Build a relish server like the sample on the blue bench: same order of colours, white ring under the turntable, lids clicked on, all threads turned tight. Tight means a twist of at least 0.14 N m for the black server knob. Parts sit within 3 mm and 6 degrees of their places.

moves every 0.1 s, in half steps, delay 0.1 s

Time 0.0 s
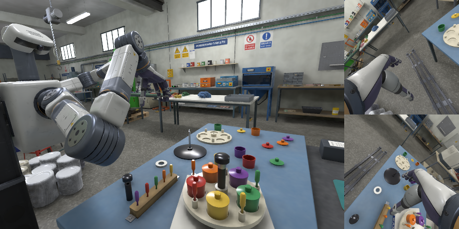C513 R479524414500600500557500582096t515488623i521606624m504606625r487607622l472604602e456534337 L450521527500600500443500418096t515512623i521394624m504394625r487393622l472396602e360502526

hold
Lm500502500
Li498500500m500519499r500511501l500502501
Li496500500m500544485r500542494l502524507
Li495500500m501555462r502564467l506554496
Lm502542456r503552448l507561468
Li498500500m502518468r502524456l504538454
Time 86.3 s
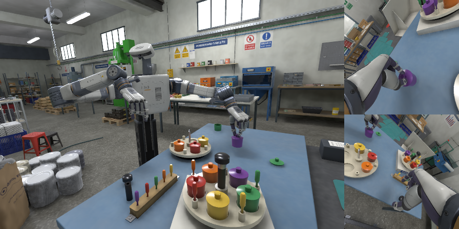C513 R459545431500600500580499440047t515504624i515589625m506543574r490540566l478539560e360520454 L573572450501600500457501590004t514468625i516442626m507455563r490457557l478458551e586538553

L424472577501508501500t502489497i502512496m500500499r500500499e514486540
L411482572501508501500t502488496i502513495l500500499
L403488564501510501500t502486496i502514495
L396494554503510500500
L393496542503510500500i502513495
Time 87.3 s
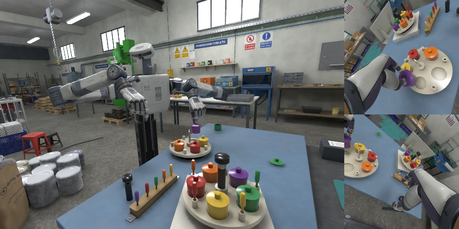C513 R460545431500600499580500440047t515504624i515589625m506543574r490540566l478539560e360520454 L525566474501600499471501596003t515468624i516443626m507455563r490457556l478458551e583538546

L404540484501508501500e446528424
L437546486500506500500e461528454
L468542492500504500500e480524483
L487532498
L497518500
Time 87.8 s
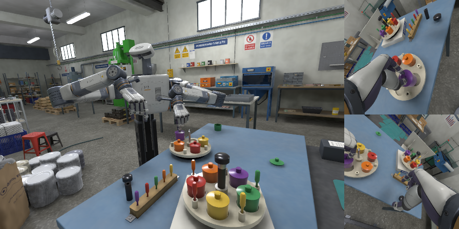C513 R459545431500600500580500440047t515504624i515589625m506543574r490540566l478539560e360520454 L505575471501600500477500597004t515468624i516443626m507455563r490457556l478458551e573544531

L500508500
hold
L500500500
hold
hold
L499502499496500499500
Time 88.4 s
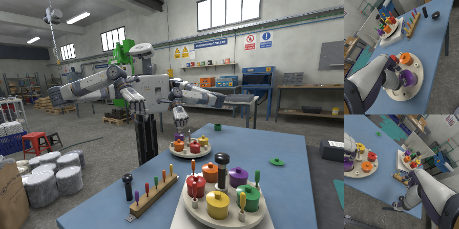C513 R459545431500600500580500440047t515504624i515589625m506543574r490540566l478539560e360520454 L504578471501600500477500597003t515468624i516443626m507455563r490457556l478458551e572545531

L496506496494500497500
L496508496
L497508497499500499500
L499510499
L500510500
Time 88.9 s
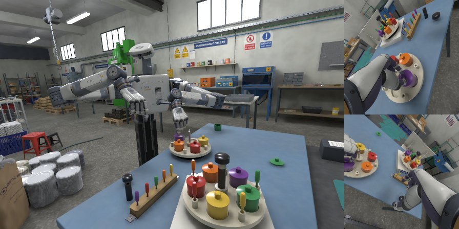C513 R459545431500600500580500440047t515504624i515589625m506543574r490540566l478539560e360520454 L504579470502600497477503597003t515468624i516443626m507455563r490457556l478458551e572546531

L500508500
L500508500
L500506500
hold
hold
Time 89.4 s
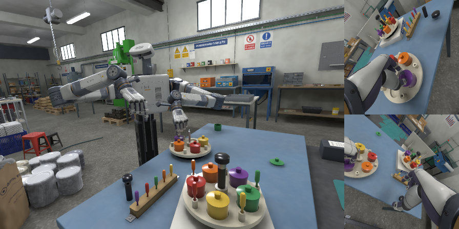C513 R459545431500600500580500440047t515504624i515589625m506543574r490540566l478539560e360520454 L504581470502600497477503597003t515468624i516443626m507455563r490457556l478458551e572548531

R519514482501498501500t500510500i500491500 Lt501492498i501508498
R537530461501496501500t500512500i500488500 L500500500t500499500i500501500
R556546443500496500500t500512500i500488500 Lt500502500i500498500
R565554435499496499500t500510500i500490500 L501500499t500504500i500497499
R568554432499496499500t500508500i500495500 Lt500507499i499491499m500500502r500501501l500501501
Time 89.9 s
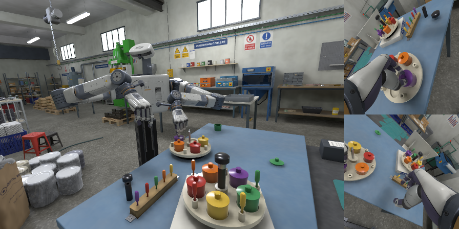C513 R468552423500600500581500442030t515516624i515577626m506543574r490540566l478539560e367522450 L504581470502600497477503597006t514470625i516441626m507455563r490457556l478458551e572548531

R568554432500496500500t500502500i500496500 L500496500t501512499i499486499r500503503
R570556429500494500500t500502500e571522476 L501472501500502500500t500507500i499489500m499501507r500502506l501502505
R570556429i500496499e574516478 L507448502500504500500t501503500i500495500m499501504l501501503
R568560432499496499500t500507499i500491499m500500498r500500498l501501498 L533438502500510500500m500501508r500500503l501501503
R559558440499496499500t500502500i500497500m500501500r501500500l501500500 L559444504501516501500t500499500m500500502r500500502l501501504
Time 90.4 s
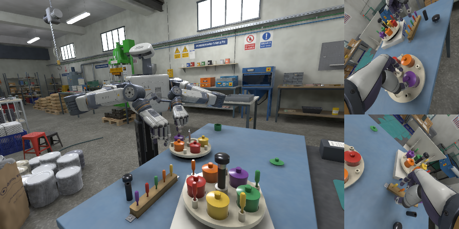C513 R486566404499600501584501446021t515521624i515571625m506543574r490540566l478539560e386528443 L505574470502600497480503598021t515479624i515428625m506456569r490460562l478460555e572545531

R543552458t500507499i500494499m500500499r500500499l501500499 L586450506501520501500t500499500m500500502r500500502
R526542475t500498500i500505500m500500502r500500501l500500501 L600458509501522501500m500500502r500500502l500500504e559464598
R511526489m500500501 L605464510500524500500m500500502r500500502l500500502e549466603
R501516496499498499500 L606464509500524500500m500500502r500500502
L605466507501522501500m500500502
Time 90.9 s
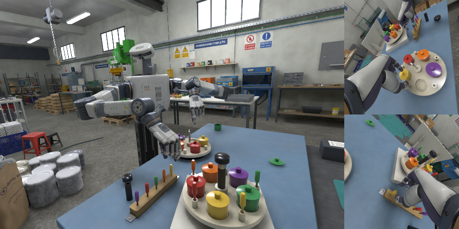C513 R494577396500600501585501447019t515524624i516571625m506543574r490540566l479539560e398533442 L529562472502600498499502600020t515478624i515428625m506457573r490460565l479461560e585535551

R500504500 L606466506501522501500
L606466506501524501500m500500501
R500500500 L607466507500524500500
L607466507501522499500
L605466507501522499500
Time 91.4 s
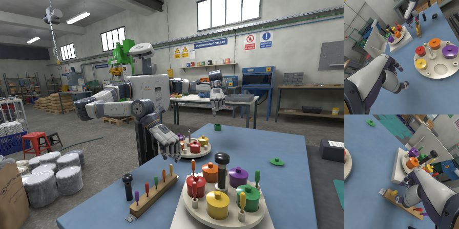C513 R494578396500600500585500448020t515523624i516572625m506544574r490540566l479539560e398534442 L557553474500600498519502598020t515478624i515428625m506457574r490460566l479461560e590530570

L603466506503522500500
L598468506503522500500
L576476504500518500500
L551484504499510499500
L530490502
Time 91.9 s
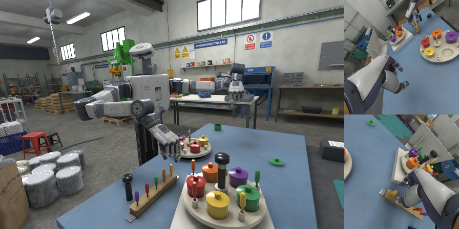C513 R494578396500600500585500448020t515523624i516572625m506544574r490540566l479539560e398534442 L580546475500600499537501593020t515478624i515428625m506457574r490460566l479461560e591528572

L514494500
L506498500
hold
hold
R501516501t500504500i499497500
R500532503
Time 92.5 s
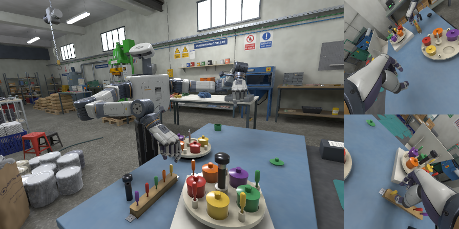C513 R494578396500600500585500448020t515523624i516572625m506544574r490540566l479539560e398534442 L584544475500600499537500593020t515478624i515428625m506457574r490460566l479461560e591528572

R499540501i500497500
R499536499t500503500i500496500
R500526500499500501500t500503500
R501516501i500496500
R501506501t500503500i500496500
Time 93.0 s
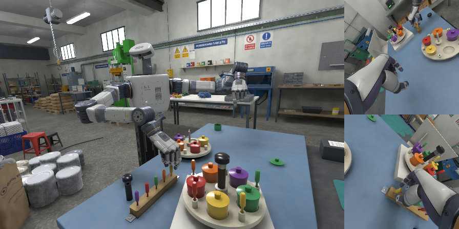C513 R494586396500600500585500448012t515528624i515567625m506543574r490540566l479539560e398537442 L583544475501600499537500593020t515478624i515428625m506457574r490460566l479461560e591528572

Rt500503500i500496500
Ri500496500
R499500499t499503500i500496500
Ri500496500
Rt500503500i501496500
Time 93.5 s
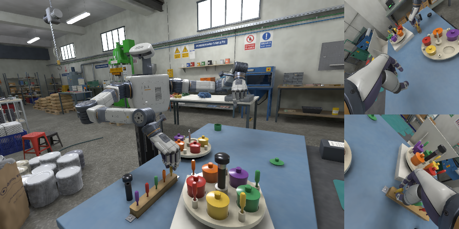C513 R494587396499600500585500448006t515532624i515562625m506543574r490540566l479539560e398538442 L583544475501600499537500593020t515478624i515428625m506457574r490460566l479461560e591528572

Rt500497500i500496500
R500498500i500495500
R500480500t500502499i500498499
R501458501t501509499i501495498m500500498r500500498l500500498
R506434509t501514497i501491496m500500497r500500497
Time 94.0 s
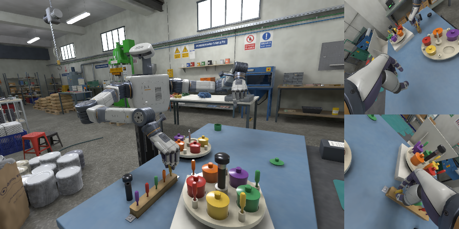C513 R494586396499600500585500448004t515531624i516556625m506544574r490540566l479539560e398537442 L584544475501600499537500593020t515478624i515428625m506457574r490460566l479461560e591528572

R512420521t501511497i502490496m500500497l501500497e500462494
R525424543t501510497i502489496m500500497r500500497e504462493 Le499494501
R537438567499500499500m500500497r500500497l501501498
R547460583m500500497l501500498
R550474588m500500497r500500497l500500498
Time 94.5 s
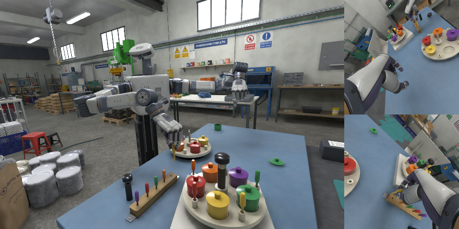C513 R499568405500600499585499448001t515534624i516556625m506544570r490540562l479540556e399529441 L584544475501600499537500593020t515478624i515428625m506457574r490460566l479461560e591527572

R551486590
R554488593501500499500m500500497r500501497l500500498
R554490593e547492499
R552490591m500500497r500501498l500501498e554486501
R552490591e555490502
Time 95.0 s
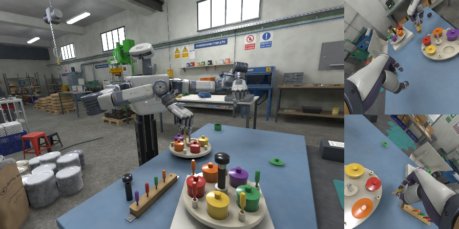C513 R512563429501600499585499448001t515534624i516556625m506544566r490541558l479540553e409528441 L583544475501600499537500593020t515478624i515428625m506457574r490460566l479461560e591527572

R554490593e564492505
R552492591499500499500m500501498r499501499l500501499e566490508
R554490593
R551496593
R551504590
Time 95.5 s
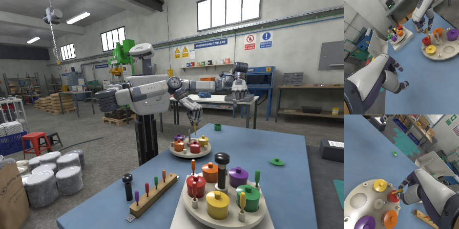C513 R528561456502600498585497447002t515534624i516556625m506545563r490542556l478541551e429525443 L584544475501600499537500593020t515478624i515428625m506457574r490460566l479461560e591527572

R545526581501500499500
R539542568
R523544541
R512536519499500499500
R503526506
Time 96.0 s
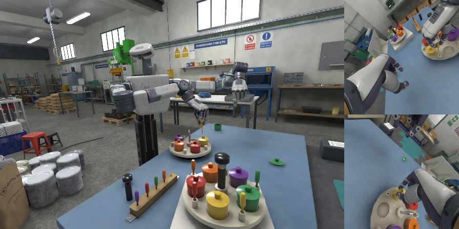C513 R538568472502600499585497447002t515534624i516556625m506545562r490542556l478541551e441530448 L584544475501600499537500593020t515478624i515428625m506457574r490460566l479461560e591527572

R500516503
hold
hold
Rt502511497i501491497r500501499
hold
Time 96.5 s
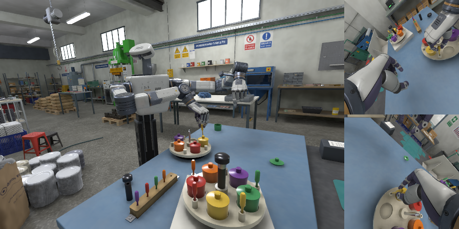C513 R538571473503600498585497447002t515534624i516556625m506545562r490542556l478541551e441531448 L584544475501600499537500593020t515478624i515428625m506457574r490460566l479461560e591527572

hold
R503504500499500504500
R506510500497500508500
R506512500498500507500
R503510500
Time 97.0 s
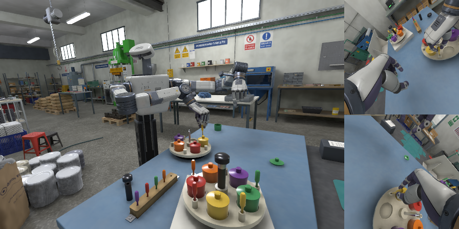C513 R538573473499600497585499448001t515535624i516557625m506545562r490543556l478541551e443531449 L583544475501600499537500593020t515478624i515428625m506457574r490460566l479461560e591527572

R500510500e500498500
R497510500
R499510499
R500512500
R501512501
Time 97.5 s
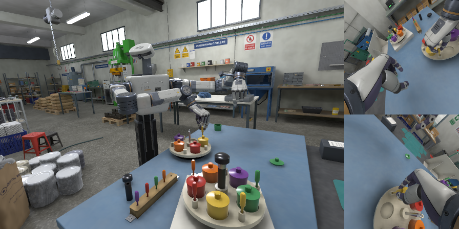C513 R538575473499600497585500448001t515535624i516557625m506545562r490543556l478541551e443531449 L583544475501600499537500593020t515478624i515428625m506457574r490460566l479461560e591527572

R500510500
R500510500 L500500500
R500510500
R500510500
R500510500
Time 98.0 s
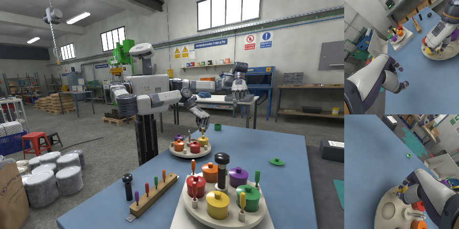C513 R538578473499600497585500448001t515535624i516557625m506545562r490543556l478541551e443533449 L583544475501600499537500593020t515478624i515428625m506457574r490460566l479461560e591527572

hold
hold
R500500500
hold
hold
hold
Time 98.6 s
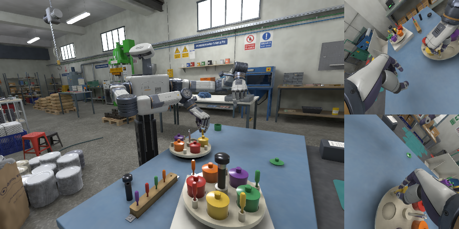C513 R538579473499600497585499448001t515535624i516557625m506545562r490543556l478541551e443533449 L584545475501600499537500593020t515478624i515428625m506457574r490460566l479461560e591527572

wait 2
Rt501505498i501494498
R500498500t500501500i500499500
Rt500498500i500502500
Rt500496500i499504500
Rt500491500i499510500m500500502r500499502l500500502
Rt500489500i499513500m500499505r500499504
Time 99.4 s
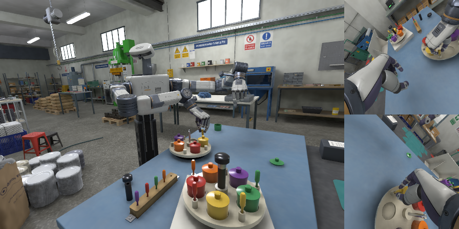C513 R538579473499600497585500448006t515531624i516560625m506545562r490543556l478541551e443533449 L584544475501600499537500593020t515478624i515428625m506457574r490460566l479461560e591527572

Rt501492500i500510500m500497506l501498505
R501496499i500505500m500500505r500499506l500499503
R500472500t500499500m500500506r500500504l501497504
R497446497m500500505r500501503l501499503
R490436484m500500502r500500502
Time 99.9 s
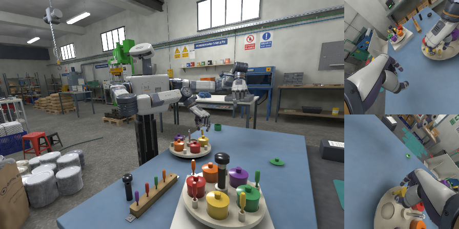C513 R538575473499600497585499447021t515522624i515571625m506544571r490541563l478539557e443532449 L584545475501600499537500593020t515478624i515428625m506457574r490460566l479461560e591527572

R479442464m500500502r500500502l500500502
R466462439
R452482416r500499501l500500501e430488473
R445498406r500499501
R442506403
